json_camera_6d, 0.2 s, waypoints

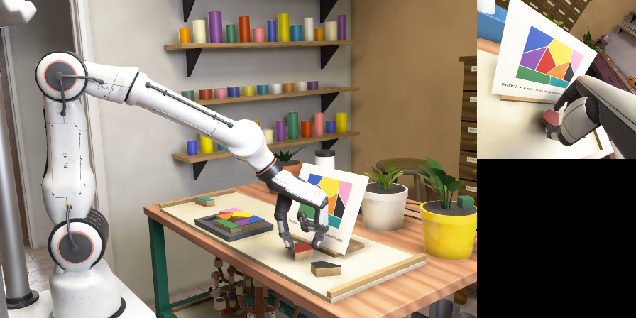R 158 201 1179, 4 98 20, 100 -5 6, 24, tips 21 34 177, 21 96 179, 9 62 105, -14 57 94, -30 55 84. Base. Camera 483, -4 -98 -20
{"arm": {"position": [0.158, 0.201, 1.179], "rotation": [-0.070, -0.194, 0.979, 0.997, -0.053, 0.061], "gripper": 0.024, "thumb": [0.021, 0.034, 0.177], "index": [0.021, 0.096, 0.179], "middle": [0.009, 0.062, 0.105], "ring": [-0.014, 0.057, 0.094], "little": [-0.030, 0.055, 0.084]}, "base": [0.000, 0.000, 0.000]}

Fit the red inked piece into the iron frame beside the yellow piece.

{"arm": {"position": [0.159, 0.207, 1.180], "rotation": [-0.070, -0.191, 0.979, 0.997, -0.058, 0.060], "gripper": 0.016, "thumb": [0.021, 0.039, 0.177], "index": [0.021, 0.089, 0.178], "middle": [0.009, 0.062, 0.105], "ring": [-0.014, 0.057, 0.094], "little": [-0.030, 0.055, 0.084]}, "base": [0.000, 0.000, 0.000]}
